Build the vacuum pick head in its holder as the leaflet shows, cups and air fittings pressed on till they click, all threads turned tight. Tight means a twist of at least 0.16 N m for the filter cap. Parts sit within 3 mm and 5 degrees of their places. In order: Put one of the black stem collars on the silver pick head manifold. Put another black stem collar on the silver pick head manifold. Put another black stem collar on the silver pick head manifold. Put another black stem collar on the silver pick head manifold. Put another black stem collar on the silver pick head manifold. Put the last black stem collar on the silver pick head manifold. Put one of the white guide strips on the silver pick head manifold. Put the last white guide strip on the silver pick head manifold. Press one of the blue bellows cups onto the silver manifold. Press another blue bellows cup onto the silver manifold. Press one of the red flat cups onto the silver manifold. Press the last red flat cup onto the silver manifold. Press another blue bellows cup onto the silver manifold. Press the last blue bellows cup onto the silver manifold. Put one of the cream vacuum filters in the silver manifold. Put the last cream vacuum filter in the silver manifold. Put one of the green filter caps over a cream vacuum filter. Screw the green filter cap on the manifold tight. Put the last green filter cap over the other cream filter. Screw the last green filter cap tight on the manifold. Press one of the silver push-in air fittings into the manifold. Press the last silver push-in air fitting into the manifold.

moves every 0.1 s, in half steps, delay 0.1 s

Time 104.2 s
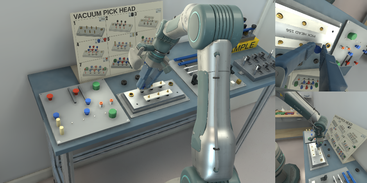C542 R527694466470594485416466457018e559580396

R499494498
hold
hold
R499496496
R498492497
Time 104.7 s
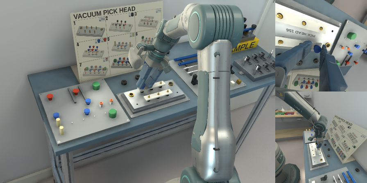C542 R527693466470594485416466457029e559580396

R498484497
R502476499
R494466495
R478460486
R453462472
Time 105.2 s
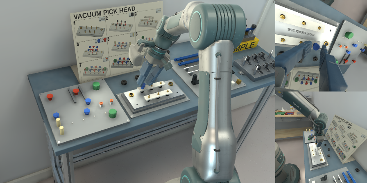C542 R526689465470594485416466457029e559578394

R426472457
R405482449
R401490447
R401496447500500500500
R403500446
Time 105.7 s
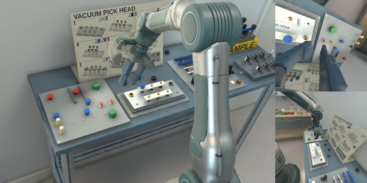C542 R503682453471594485416467457029e550574384

R403504446500500500500
R403506446
R401508447500500500500
R403510449
R403512449
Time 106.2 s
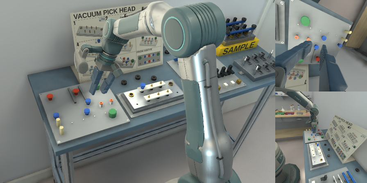C542 R479684440472595485416468457029e541574380

R404516448501500502500
R412520452
R425522460500500500500
R444520469
R461520479
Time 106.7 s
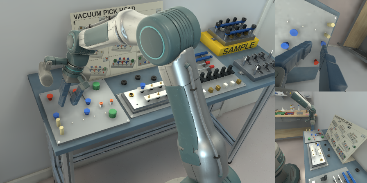C542 R452690427473595486415470457029e527579378

R476518487
R490516493
R498512497
R502506499
R502502499
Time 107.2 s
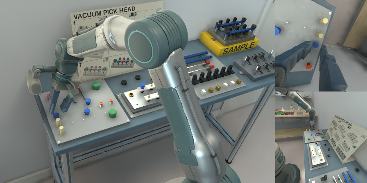C542 R447695424473595486415469457029e523581379

hold
hold
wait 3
R506496501
hold
hold
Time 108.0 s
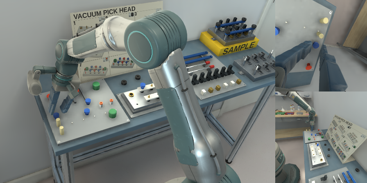C542 R447695424473595486415469457029e523581379

hold
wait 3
R502506499
R502516499
R499522498
R498524497
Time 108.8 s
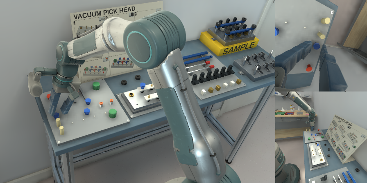C542 R448698424473595486415469457029e523581380

R499520498
R502514499
R502508499
R502504499
hold
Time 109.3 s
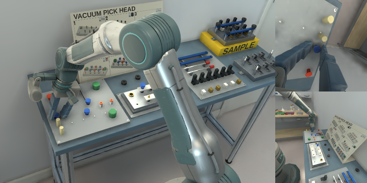C542 R447703424473595486415469457029e521583381

hold
hold
R502498499500500500484
hold
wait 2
R503490500
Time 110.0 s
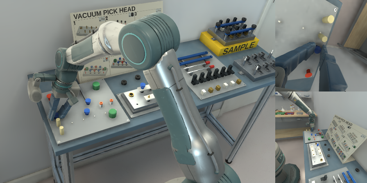C542 R447703424473595486415469457016e520584381

R503478500
R511464502
R527454508
R549450514
R572456522
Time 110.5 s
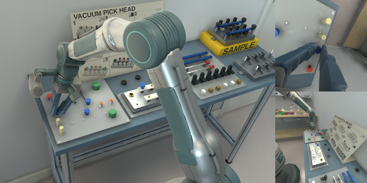C542 R450695425472595486415469457015e526579379

R587466527
R591472529498500501500
R592478530
R594482532
R594486529
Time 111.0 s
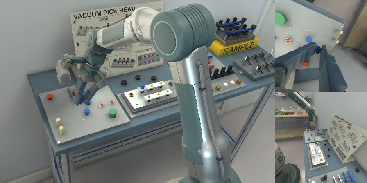C542 R474687433471595485416468457015e540573378

R592488530
R594490529500500500500
R594492529
R594494529
R592496530
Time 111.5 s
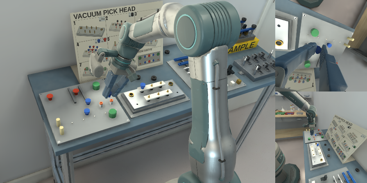C542 R499685442470594485416467457015e551571379

R594498532
R594502532
R588504528
R581508524499500498500
R565512520
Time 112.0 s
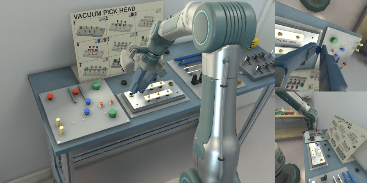C542 R522685449470594485416467457015e558571381

R548514515500500500500
R530514508
R514514502
R504512499
R500506497
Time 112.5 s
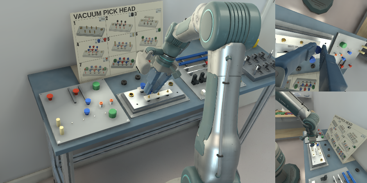C542 R534690453470594484416466457016e562573386

hold
R499498498
R499498498500500500504
hold
hold
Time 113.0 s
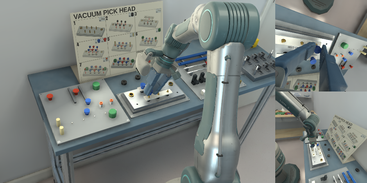C542 R534690453470594485416466457018e562573387

hold
R500498497502500499504
hold
R498498497500500500500
hold
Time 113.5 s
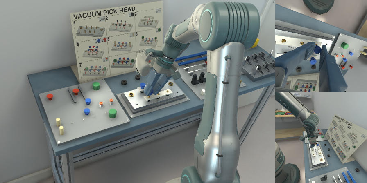C542 R534691453470594485416467457019e562573386

hold
R500496497
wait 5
R498498497
R497498495
hold
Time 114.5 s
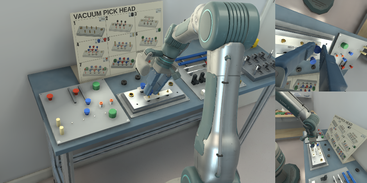C542 R533690453470594485416467457019e562573386

hold
hold
R499498498
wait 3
R500500497500500500490
R500502497
R499504498
R499506498
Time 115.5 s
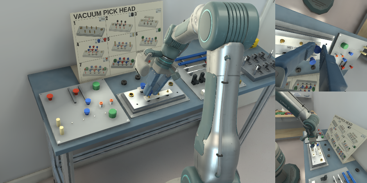C542 R533691453470594485416466457019e562574387

R499510498
R500512497
R500518497
R499522498
R499520498
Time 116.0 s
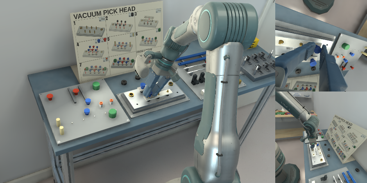C542 R533694453470594485416467457018e562574389

hold
hold
R499506498
R498500497
R498498497
R498494497
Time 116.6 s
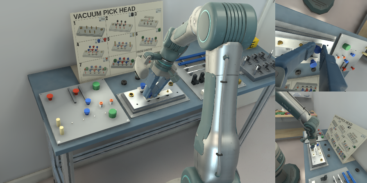C542 R533694453471594485416467457018e562574388

hold
hold
R499494498502500499510
hold
R499494498501500502500
hold
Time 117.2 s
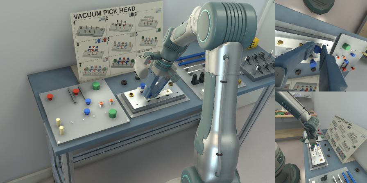C542 R533694453471595485416467457028e562574388

R499496496
R498494497
R498486497
R500476497
R493466497
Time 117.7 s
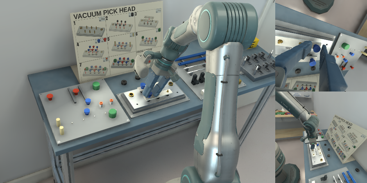C542 R533692453470594485416467457029e562574387

R477458499
R447462498
R419472496
R399482493499500498500
R395490493
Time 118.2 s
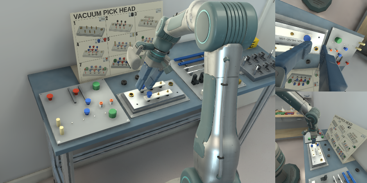C542 R522684453470594485416467457029e558572384

R397496492
R397498492501500502500
R397498492
R397502492
R397504492501500502500
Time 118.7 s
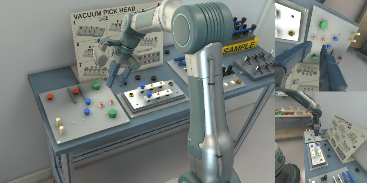C542 R491683452472595485415468457029e544576386

R397506492
R398508494
R398510494
R398512494501500502500
R398514494
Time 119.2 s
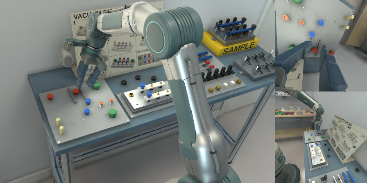C542 R462685450472595485415469457029e529584390

R405518494
R418520494501502502500
R437520493
R455520495501500502500
R473518497
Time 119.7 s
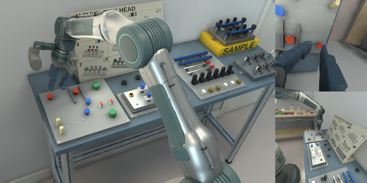C542 R439691448473595486415469457029e517594393

R487514499
R497510500
R502506499
R502502499
hold
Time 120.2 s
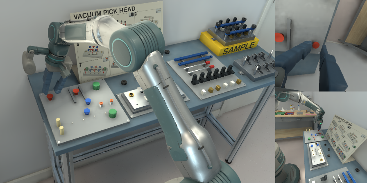C542 R436695448472595486415469457029e515596393

hold
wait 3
R506496501
hold
hold
hold
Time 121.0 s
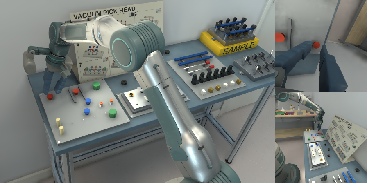C542 R437695448472595486415469457029e515596394

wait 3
R500506497500500500503
R499516496
R498522497
R498524497502500499500
R499520498
R500514497500500500500
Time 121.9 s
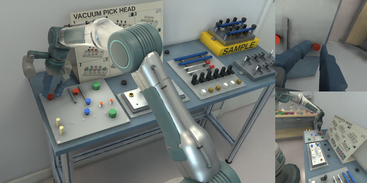C542 R436701448473595486415470457032e513598394

R502508499
R503504500
hold
R503498498
hold
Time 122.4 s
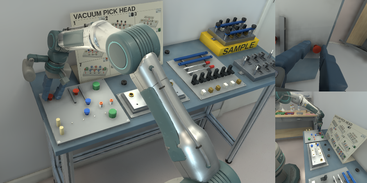C542 R435703448473595486415470457032e513599395

hold
R503496500500500500482
hold
hold
hold
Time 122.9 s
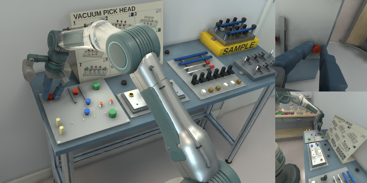C542 R436702448473595486415470457020e513599395

R502496499
R502486499
R506472498
R521458502
R539452507
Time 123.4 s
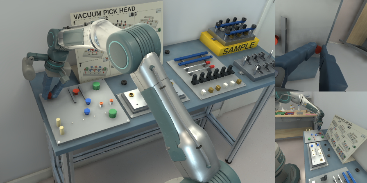C542 R436699448473595486415470457016e515596394

R564454514
R584462519
R595470521498500501500
R597474520
R597480520
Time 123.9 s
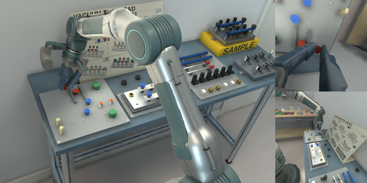C542 R456689452472595486415469457016e528586392

R597484520500500500500
R595486521
R597486522
R598490521
R597490520
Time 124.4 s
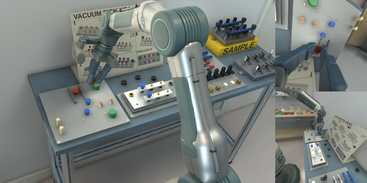C542 R483685459471595486416468457016e541580392

R597492520
R597494520500500500500
R597496520
R597498520
R597500520499498498500
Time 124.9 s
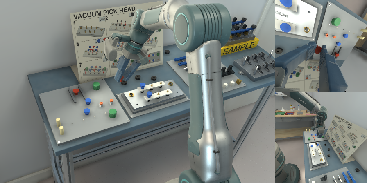C542 R509684464470594486416467457016e553578393

R594502519
R586506518
R575508516
R557512511500500500500
R541514506
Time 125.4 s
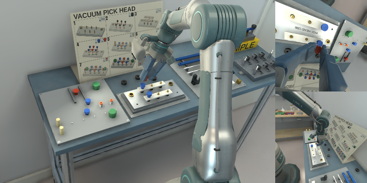C542 R531686470470594485416467457016e561579396

R523514501
R509512499
R502508499
hold
R499500498
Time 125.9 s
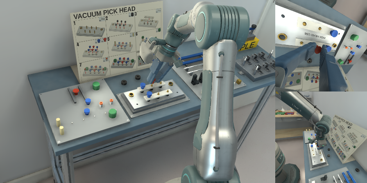C542 R537690471470594485416466457017e563581398

hold
hold
hold
hold
hold
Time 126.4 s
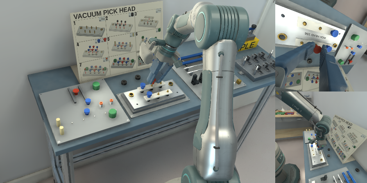C542 R537690471470594485416467457020e563581398

R498496497
R497496495
hold
hold
hold
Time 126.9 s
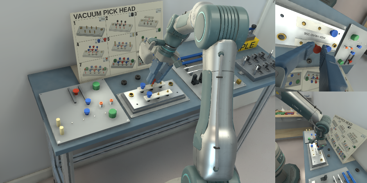C542 R537690471470594485416467457021e563581398

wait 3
R499500498499500498490
R497504500
R497506500499500498500
R498506497
R500508497
R500514497
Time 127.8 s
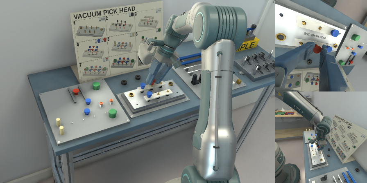C542 R536692471471594484416467457021e562582400

R500518497
R499524498
hold
R500514497
hold
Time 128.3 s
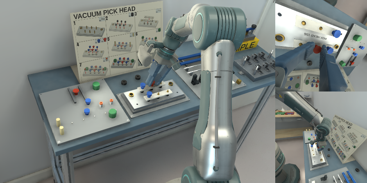C542 R536693471471594484416467457020e562583401

hold
R498508497
R498502497
R498498497
R498496497
R498494497
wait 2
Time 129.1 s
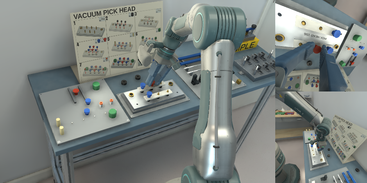C542 R536693471472594484416467457021e562582400

R498496497500500500510
hold
hold
R500496497
R500494497
R498492497
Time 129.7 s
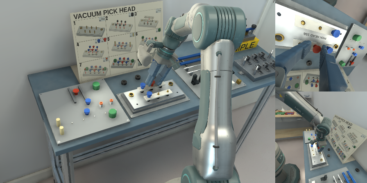C542 R536693471471594484416467457031e562582400

R498486497
R500476497
R495466496499492498500
R481458494495476496500
R451460490490460493500
